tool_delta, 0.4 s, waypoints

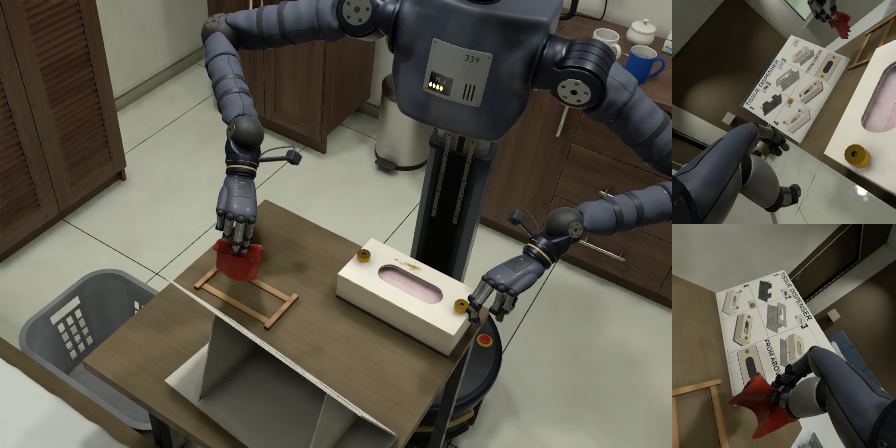R -136 1007 989, -17 94 -28, 14 -26 -96, 0, tips 17 36 125, 26 50 126, 6 50 126, -10 43 56, -22 42 51. L 345 1042 864, -19 91 -38, 85 34 41, 50, tips 15 -14 124, 23 -79 125, 6 -80 125, -10 -41 66, -22 -39 59. Base. Camera 1974, 4 69 73, 100 -5 0

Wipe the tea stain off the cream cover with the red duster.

R608470466483511467500t503539480i493483492m498481488r500500500l501499501 L500500500500500500501t500500500i500500500m500500500r500500500l500500499 B500500500
